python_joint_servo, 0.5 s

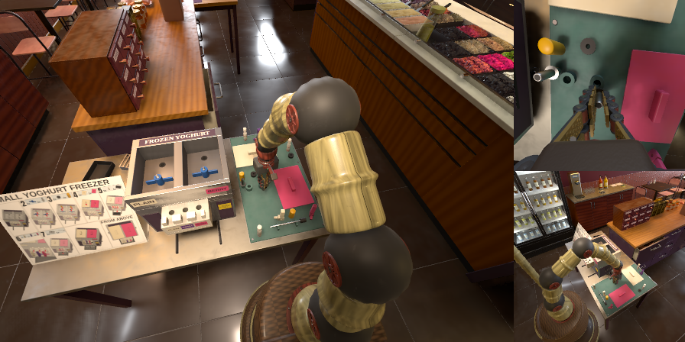R joints -3 16 36 95 0 32 -7, 556 32 52, 0 0 -100, 18 -98 0, 11. Torso joints 132. Base. Camera 49 177 888, 57 -12 -81, -21 -98 0
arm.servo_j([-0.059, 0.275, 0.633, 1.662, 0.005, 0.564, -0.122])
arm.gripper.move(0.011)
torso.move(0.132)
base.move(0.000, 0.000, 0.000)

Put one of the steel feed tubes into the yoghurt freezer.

arm.servo_j([-0.098, 0.174, 0.548, 1.671, 0.003, 0.741, -0.081])
arm.gripper.move(0.000)
